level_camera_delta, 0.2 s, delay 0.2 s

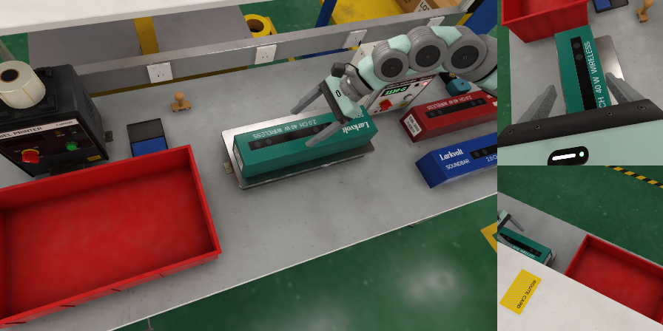R 218 660 444, -54 82 -18, -32 0 95, 94. Base. Camera 867, 10 90 43, 99 -11 0

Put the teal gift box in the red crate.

R522498513499499500516 B500500500
